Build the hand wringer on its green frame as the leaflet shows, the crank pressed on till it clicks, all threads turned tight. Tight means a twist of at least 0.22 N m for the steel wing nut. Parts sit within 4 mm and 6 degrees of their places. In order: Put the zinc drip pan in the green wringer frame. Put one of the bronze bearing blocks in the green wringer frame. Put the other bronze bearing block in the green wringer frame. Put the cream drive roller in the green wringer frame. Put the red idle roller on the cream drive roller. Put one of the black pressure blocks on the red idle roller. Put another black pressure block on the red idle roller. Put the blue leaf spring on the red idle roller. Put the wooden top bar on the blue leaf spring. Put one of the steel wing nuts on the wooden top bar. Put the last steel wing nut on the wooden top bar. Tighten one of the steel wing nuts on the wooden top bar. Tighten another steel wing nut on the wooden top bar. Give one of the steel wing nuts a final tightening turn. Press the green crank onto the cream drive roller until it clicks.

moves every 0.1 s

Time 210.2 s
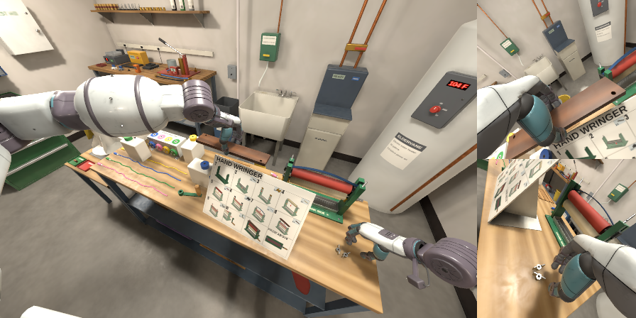C544 R617666304501600500463500593031t521532653i534584655m509584654e666568182 L495601376502600500453501412050t522478653i534408655m509408654e369544319

L554498493e545500535
L554499493501499500500e546500532
L553502493501499500500e548501530
L553499493501499500500e550499527
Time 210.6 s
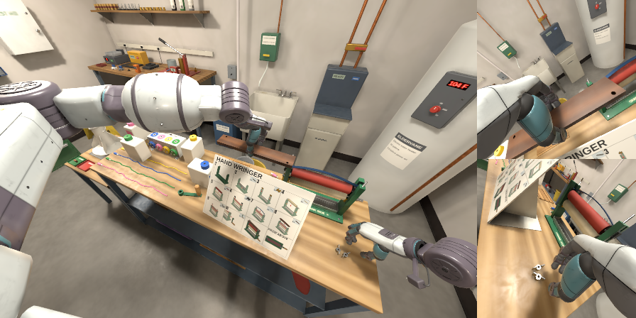C544 R617666304501600500463500593031t521532653i534584655m509584654e666568182 L519601374501600501454501411050t522478653i534408655m509408654e389544334

L553501492e552500525
L553500492500499500500e553500522
L553501493501499500500e554501519
L553501492501499500500e555501516
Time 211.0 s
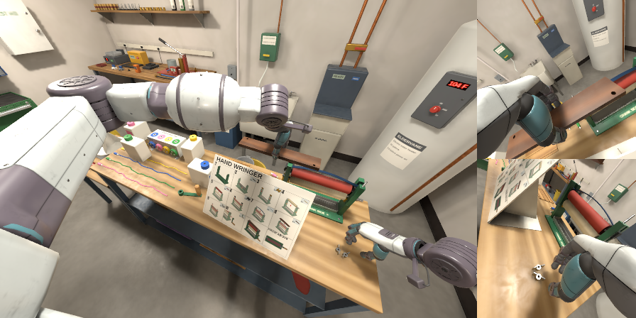C544 R617666304501600500463500593031t521532653i534584655m509584654e666568182 L542602371500600501456501410050t522478653i534408655m509408654e412544344

L553502491t501470493e555502514
L553502492500499500500e556502511
L553503492e556502508
L553505492501499500500e555502504
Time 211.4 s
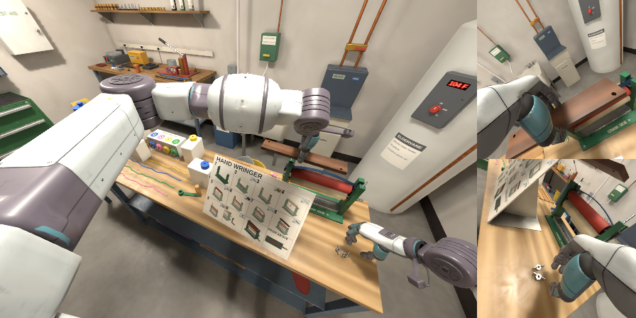C544 R617666304501600500463500593031t521532653i534584655m509584654e666568182 L565603368500600500457500410050t521478653i534408655m509408654e436544349

L552508491e555505502
L551509491501499500500e553506499
L545513492e548508497
L536514494e537508496
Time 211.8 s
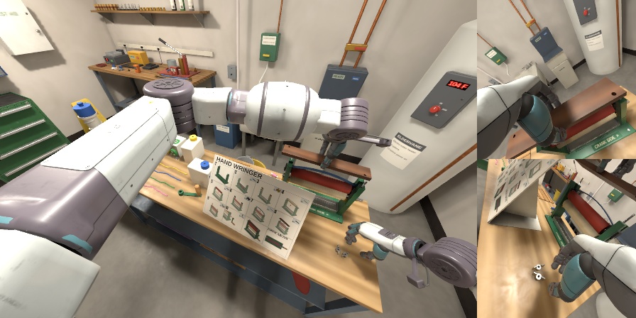C544 R616666304501600500463500593031t521532653i534584655m509584654e666568182 L586608365499600501459500409050t521478653i534408655m509408655e459547349

L523514496
L510507498500499499500
L501500500
hold
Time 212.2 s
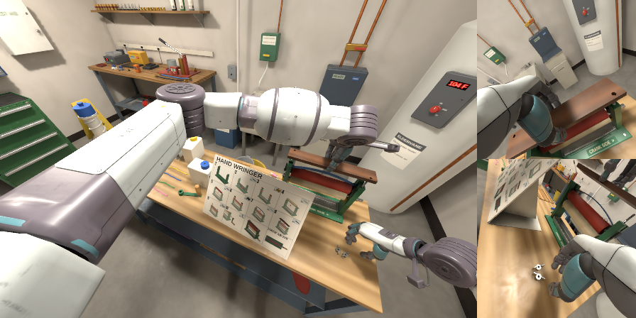C544 R617666304500600500463500593031t521532653i534584655m509584654e666568182 L591611364499600501460500409050t521478653i534408655m509408655e466549348

hold
hold
hold
L500500500
hold
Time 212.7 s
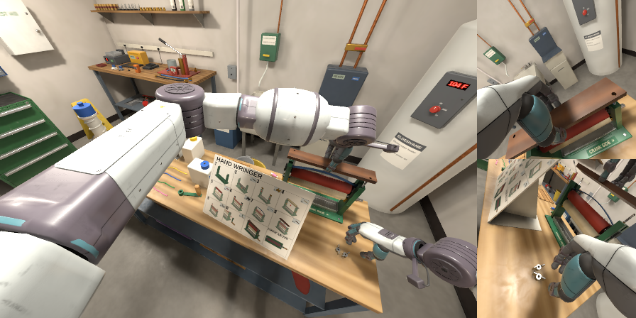C544 R617666304500600500463500593031t521532653i534584655m509584654e666568182 L591611364499600501459500409050t521478653i534408655m509408655e465550348

R500500500
hold
hold
L501504502
L502507503
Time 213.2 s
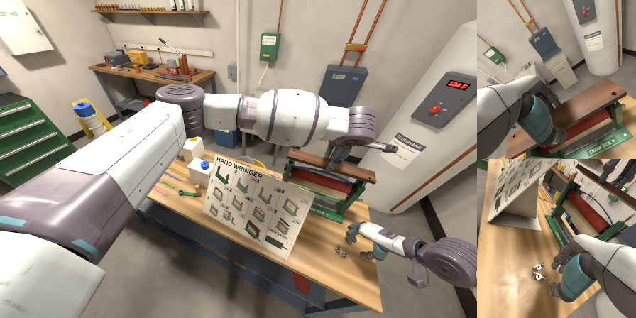C543 R617666304500600500463500593031t521532653i534584655m509584654e666568182 L591612365499600501459500409050t521478653i534408655m509408655e466550348

L502506502
hold
R500500499
hold
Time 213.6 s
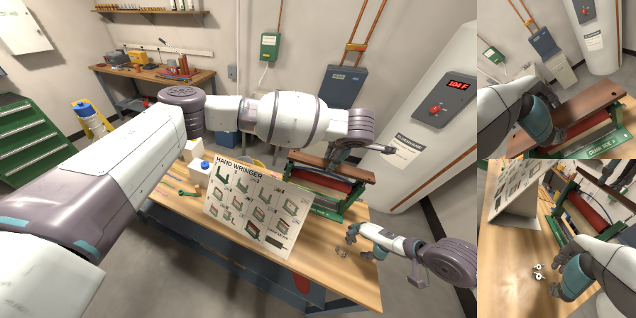C544 R617666304500600500463500593031t521532653i534584655m509584654e666568182 L591613365499600501459500409050t521478653i534408655m509408655e466551348

hold
L500501501500499499500
L500503501
L499505501
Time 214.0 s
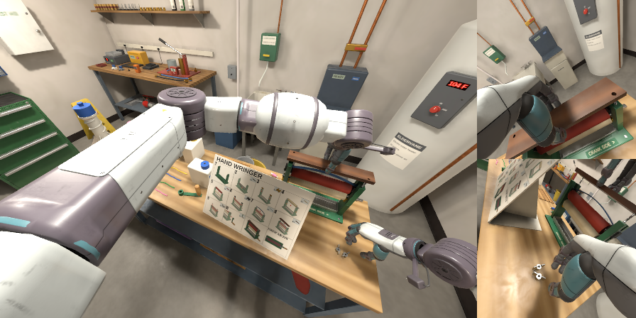C544 R617666304500600500463500593031t521532653i534584655m509584654e666568182 L591614365500600501460501408050t521478653i534408655m509408655e466552348

L499505500
hold
hold
hold
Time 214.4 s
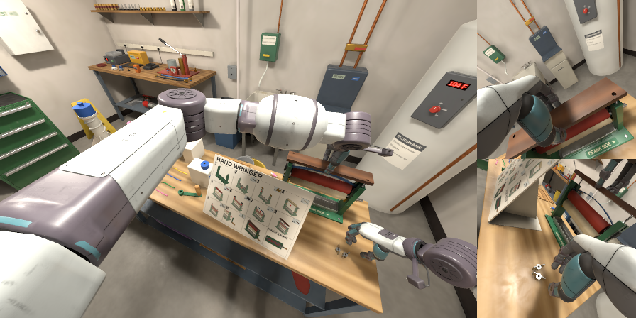C544 R617666304500600500463500593031t521532653i534584655m509584654e666568182 L591616365500600501460501408050t521478653i534408655m509408655e466553348

L500508500
L500515500
L500516500e501507500
L501510500e501503500
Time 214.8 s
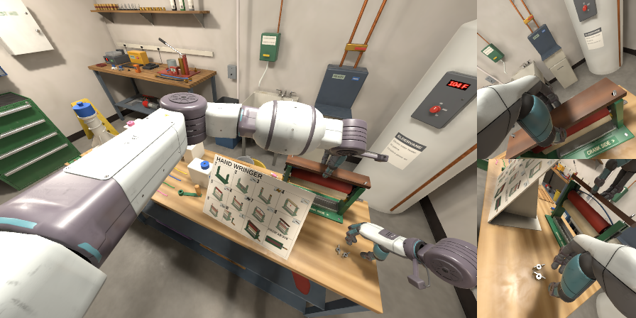C544 R617666303500600500463500593031t521532653i534584655m509584654e666568182 L591621365500600501460500408050t521478653i534408655m509408655e466555347

L501505500e500501500
hold
L499501500499500500500
hold
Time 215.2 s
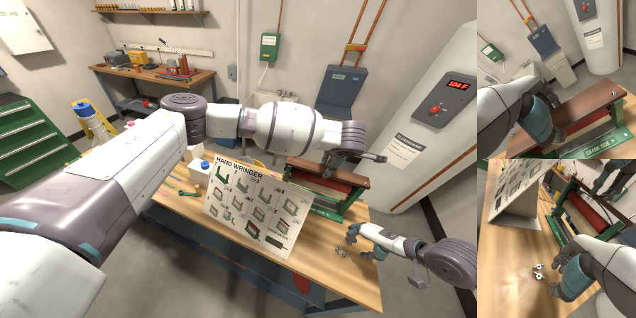C543 R617666304500600500463500593031t521532653i534584655m509584654e666568182 L591622365500600500460500408050t521478653i534408655m509408654e466556348

hold
L500500500t503471494m499514496
L500499500500499500500t502478496i499511498m499511497
Lt501492499i500504499m500504499
Lt500501500i500499500m501500500
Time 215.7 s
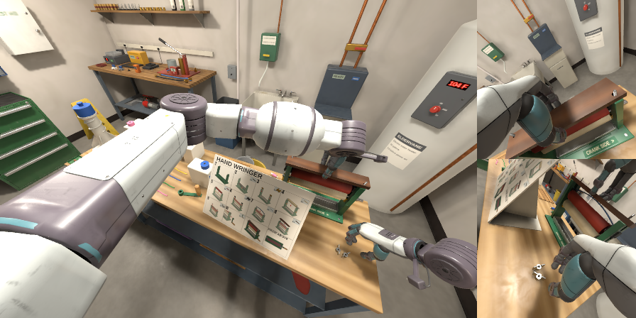C544 R617666304500600500463500593031t521532653i534584655m509584654e666568182 L591622365500600500461500408051t521479653i534408655m509408655e466556347

Lm500499500
Li500499500m500499500
Lt500500499i500499500m500499500
Lt500502500i500497500m500497500
L500500500t500505500i500494500m500493500
Lt500508500i500491500m500491500
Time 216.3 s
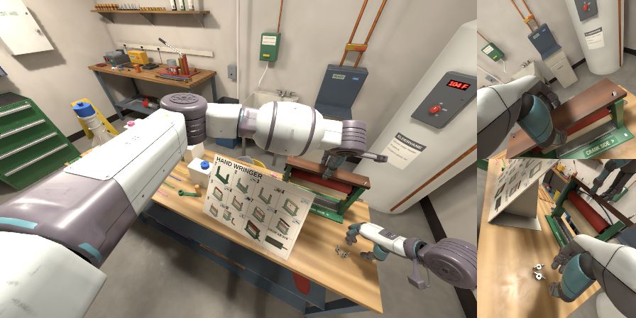C544 R617666304500600500463500593031t521532653i534584655m509584654e666568182 L591621365500600500461500408059t521483653i534403655m510403655e466555348

Lt500505500
hold
hold
L500498500m499500500
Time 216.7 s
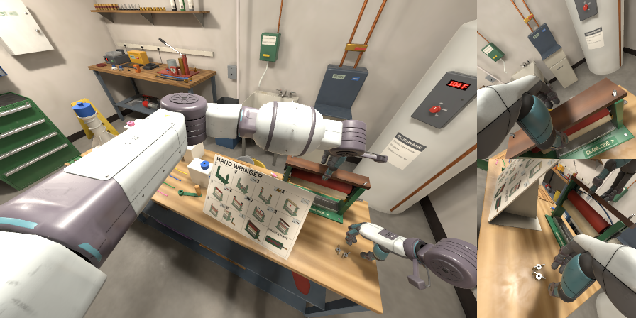C544 R617666304500600500463500593031t521532653i534584655m509584654e666568182 L591621365500600500461500408071t521488653i534397655m510396655e466556348

L500491500
L500482500
L500475500
R500500500 L499473500e498483501
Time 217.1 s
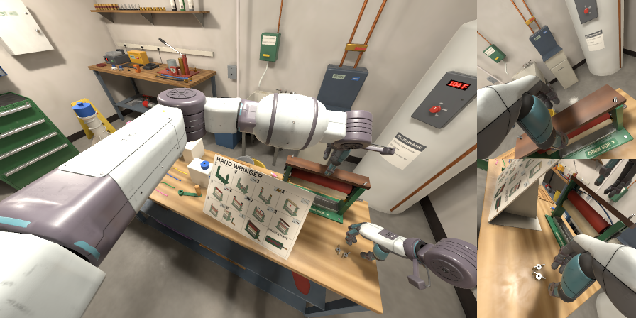C544 R617666304500600500463500593031t521532653i534584655m509584654e666568182 L591613365500600500461500408071t521488653i534397655m509396655e466552348

L499476500e499484501
L500481500e499488501
L500492499
hold
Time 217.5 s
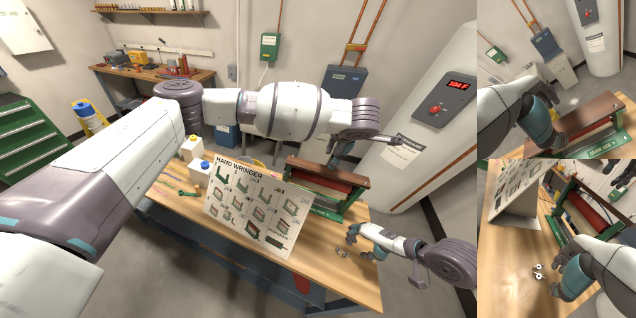C544 R617666304501600500463500593031t521532653i534584655m509584654e666568182 L591606365501600500461500408071t521488653i534396655m509396655e465547348

hold
L500500500
R500502500
R499512500
R499522501500499501500
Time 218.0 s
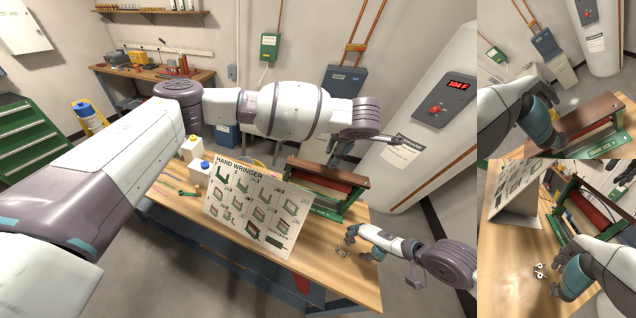C543 R616669304500600500463500593031t521532653i534584655m509584654e667568183 L591606365500600500461500408071t521488653i534396655m509396655e466547348

R500522501
R500517501
R499512500
R500508500
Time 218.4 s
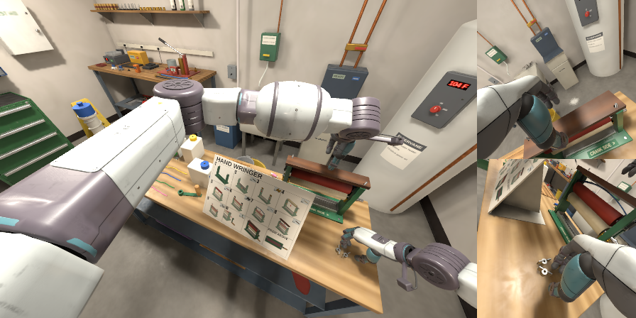C544 R616676304500600500462500593031t521532653i534584655m509584654e666571186 L591606365500600500461500408071t521488653i534396655m509396655e465547348

R500504500
hold
hold
hold
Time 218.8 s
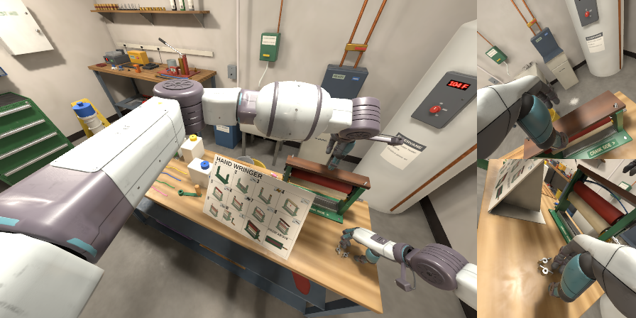C544 R616677304500600500462500593031t521532653i534584655m509584654e666572186 L591606365500600500461500408071t521488653i534396655m509396655e465547348

R500501500
R500502500
hold
Rt500500501
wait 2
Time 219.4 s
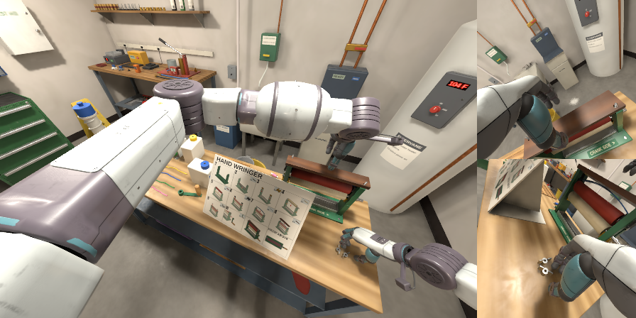C543 R616677304500600500462500593031t521532653i534584655m509584654e666573186 L591606365500600500461500408071t521488653i534396655m509396655e465547348

R496501499
R492499498
R491499497
R492500497
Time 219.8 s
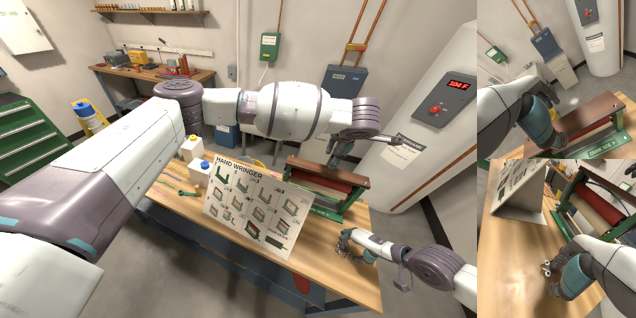C544 R614677303500600500462500593031t521532654i534584655m509584654e665574184 L591606365500600500461500408071t521488653i534396655m509396655e465547348

R492500497
R491500497
R492500497
R493500497
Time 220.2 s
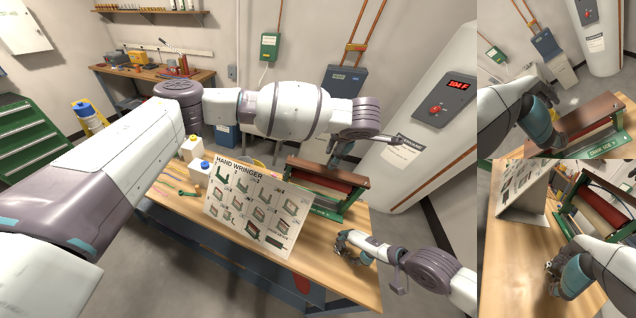C544 R610677302500600500462500593031t521532654i534584655m509584654e664577183 L591606365500600500461500408071t521488653i534396655m509396655e465547348

R496500498
R498500499
hold
hold
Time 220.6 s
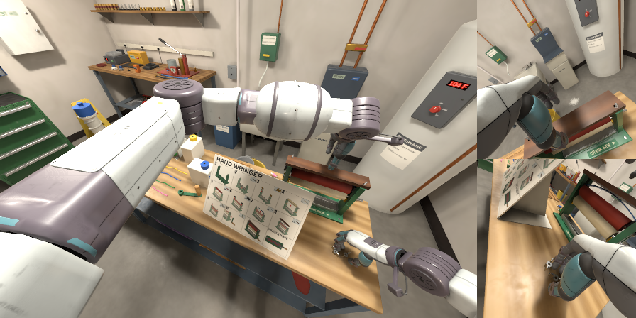C544 R609677301500600500462500593031t521532654i534584655m509584654e663578182 L591606365500600500461500408071t521488653i534396655m509396655e465547348

hold
Rt500503499i500498500m500499500
Rt500507499i500495500m500495500
Rt500506500
Rt500504500i500495500m500495500
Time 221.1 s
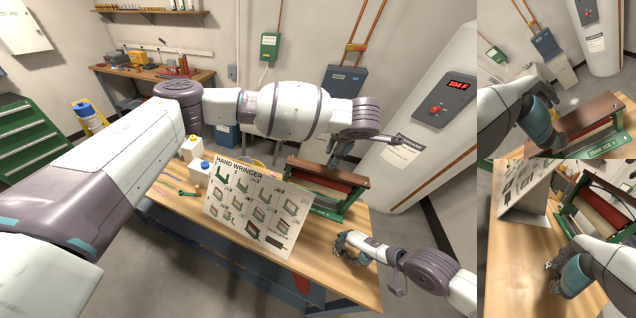C544 R609677301500600500462500593021t521538653i534579655m509579654e663578182 L591606365500600500461500408071t521488653i534396655m509396655e465547348

Rt500503500i500495500m500495500
Rt500504500i500495500m500495500
Rt500504500i500495500m500495500
Rt500504500i500495500m500495500
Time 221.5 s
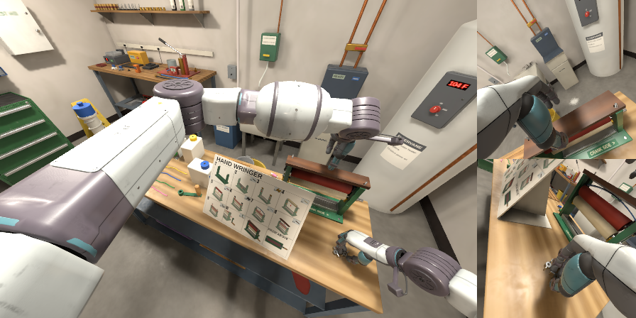C544 R609677301500600500462500593011t521542653i534573655m509573654e664578182 L591606365500600500461500408071t521488653i534396655m509396655e465547348

Rt500504500i500495500m500495500
Rt500504500i500494500m500495500
Rt500501500i500499500m500499500
Rt501511497i499496498m500496498
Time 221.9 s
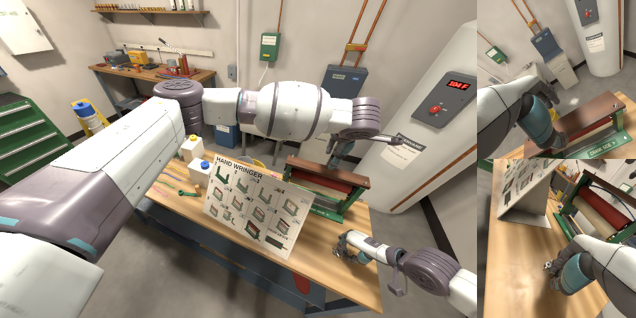C544 R609677301500600500462500593008t521542654i534570655m509571655e664578182 L591606365500600500461500408071t521488653i534396655m509396655e465547348

Rt502521492i498492496m499492495
Rt503526490i497488495m499489494
R500499500m499489494
R500494500i498487495m499487494
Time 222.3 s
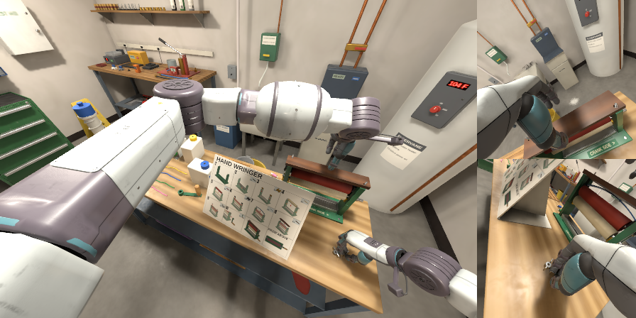C544 R609676301500600500462500593004t522545653i533570655m509570654e663578182 L591606365500600500461500408071t521488653i534396655m509396655e465547348

R500488500
R500486500
R500487500
R500492500
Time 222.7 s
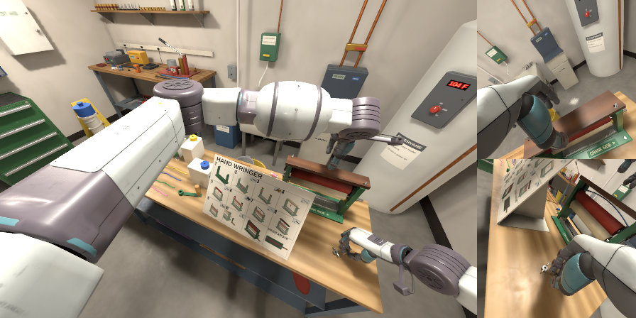C544 R609671301500600500462500593004t522545653i534569654m509570654e665574182 L591606365500600500461500408071t521488653i534396655m509396655e465547348

hold
hold
hold
R495489508500501499500 L487499506501501499500
R489477517501501499500 L472498512503502498500
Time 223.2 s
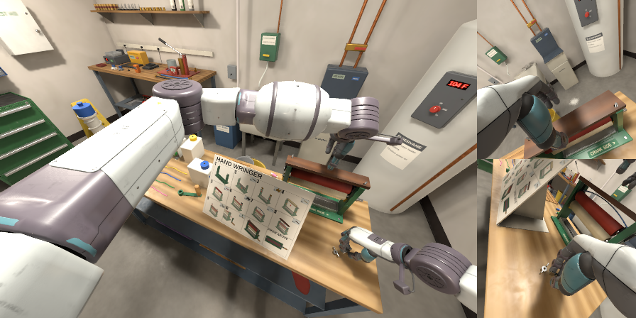C543 R608669303500600500463500593004t522545653i534569654m508570654e664574183 L589606366501600501460501408071t521488653i534396655m509396655e462547349

R483468524503501498500 L459497517506502495500e450501503
R479464527505501497500 L452497519508502492500e439503501
R478462529506502496500 L449496520511502490500e433507498
R479463529506502495500e492535517 L450498519513502490500e433511494
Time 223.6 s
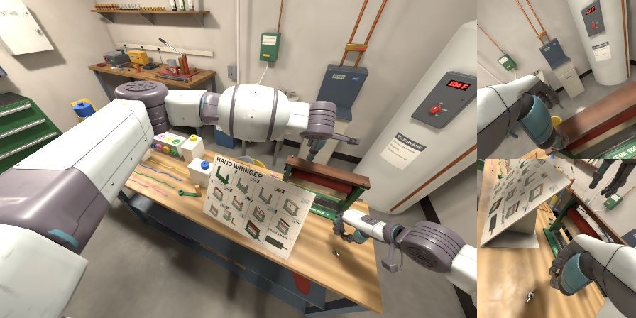C544 R601654314504600506465495593004t522545653i534569654m508570654e664581188 L570605374511598513459517411071t521488653i534396655m509396655e438549349

R480462529506501496500e488541521 L452497519513502492500e436511490
R479462530506501497500e486543526 L452497519512502494500e440509487
R479464531504501499500e480551533 L452498520509502497500e445504485
R478464532502501500500e480546541 L452498521506502500500e450497484
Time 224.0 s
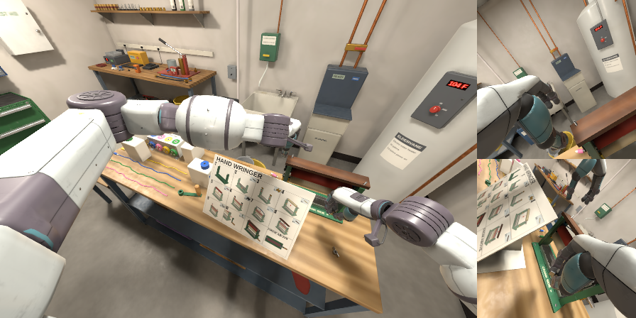C543 R592638327508599514466489594004t522545653i534569654m508570654e657601200 L549603383520593530458536417071t521488653i534396655m509396655e412552344

R478465532502501501500e484533548 L453497522501502503500e456488484
R479466533502502502500 L453497523497502505500e461482485
R479469534503502502500 L454497524494502506500e465480485
R478469535503501502500 L454496524492502506500e468478485
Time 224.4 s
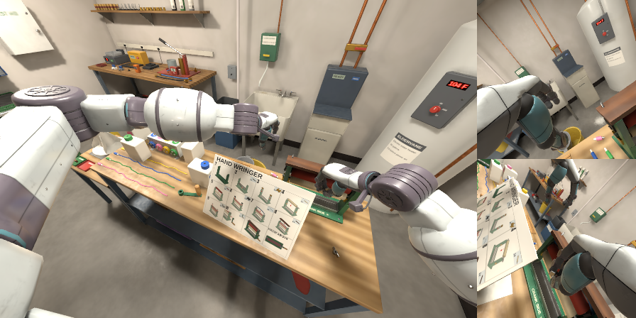C544 R582623342506598517469486594004t522545653i534569654m508570654e650613222 L528602392515595527453531417071t521488653i534396655m509396655e395546337

R477472537501501502500 L453495523492502505500e469480484
R478476541498502503500 L452496523493502504500e470485482
R479480545493502503500 L453496522496503502500e470489481
R479485548490502503500 L455496521e471493480
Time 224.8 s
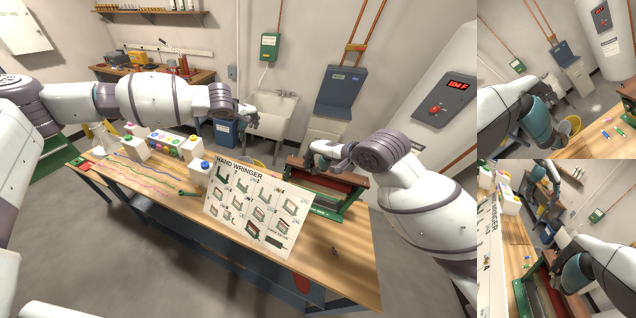C543 R572612360503599513472488595004t522545653i534569654m509570654e640617250 L508600401511598518448521417071t521488653i534396655m509396655e382539329

R479492548490502502500 L462500517499502500500e476498483
R481492547492502501500 L472497513e483498487
R484498538495502500500 L485499506
R489502527498501500500
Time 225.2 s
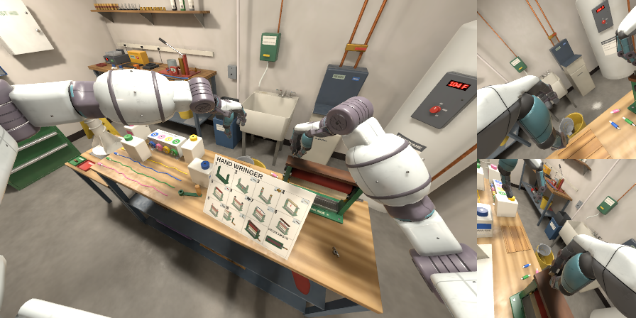C544 R564610378501600499475501597004t522545653i534569654m509570654e628614275 L495600407511598517447520418071t521488653i534396655m509396655e374538323

R496502514 L501498500501500500500
hold
hold
R500500499
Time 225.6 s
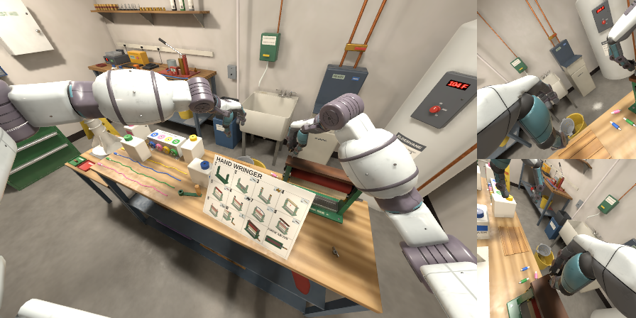C543 R562610382501600499475501597004t522545653i534569654m509570654e625614278 L495600407511598518447521418071t521488653i534396655m509396655e374539323

L500501500
hold
hold
R500500500 L501501500
